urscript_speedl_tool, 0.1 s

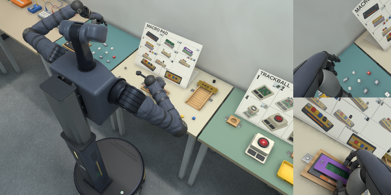R 48 1217 1036, -10 99 8, 61 0 79, 25, tips 17 20 107, 16 74 108, 6 45 62, -10 42 57, -22 41 51. L -315 973 1343, 0 100 0, -72 0 -69, 72, tips 15 12 123, 15 -105 124, 6 -44 75, -10 -40 66, -22 -39 60. Base. Camera 1236, -1 78 62, 100 1 0

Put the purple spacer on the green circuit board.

speedl(in_tool([-0.009, -0.005, 0.022, 0.00, 0.00, 0.00]), a=5) # right
rq_move(231) # right
set_thumb([0.000, 0.000, 0.000]) # right
set_index([0.000, 0.000, 0.000]) # right
set_middle([0.000, 0.000, 0.000]) # right
set_ring([0.000, 0.000, 0.000]) # right
set_little([0.000, 0.000, 0.000]) # right
speedl(in_tool([0.000, 0.000, 0.000, 0.00, 0.00, 0.00]), a=5) # left
rq_move(64) # left
set_thumb([0.000, 0.000, 0.000]) # left
set_index([0.000, 0.000, 0.000]) # left
set_middle([0.000, 0.000, 0.000]) # left
set_ring([0.000, 0.000, 0.000]) # left
set_little([0.000, 0.000, 0.000]) # left
set_base([0.000, 0.000, 0.00])
